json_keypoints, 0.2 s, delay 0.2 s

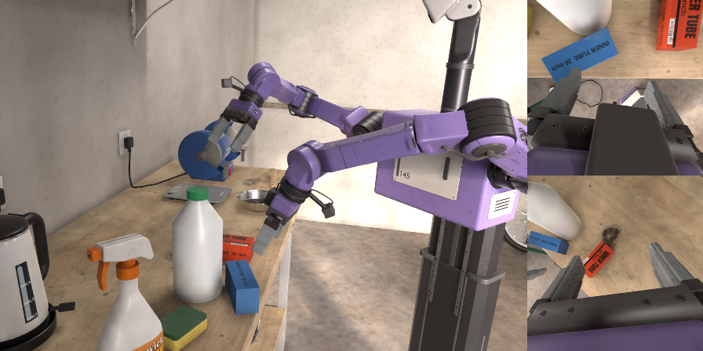R 529 -346 289, 61 6 -79, 11 -99 1, 94. L 568 -72 122, 25 -31 -92, -81 -59 -2, 94. Camera 1122 706 547, -55 -79 -28, -83 56 4
{"right": {"points": [455.8, -353.3, 383.2, 523.2, -290.1, 287.9, 535.7, -402.9, 289.5]}, "left": {"points": [538.3, -34.2, 231.9, 521.9, -104.9, 120.6, 614.3, -38.2, 123.0]}}

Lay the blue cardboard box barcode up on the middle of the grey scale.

{"right": {"points": [456.5, -353.5, 382.9, 523.8, -290.4, 287.4, 536.3, -403.2, 289.1]}, "left": {"points": [582.1, 7.5, 225.5, 546.5, -55.0, 113.8, 655.1, -20.8, 118.2]}}
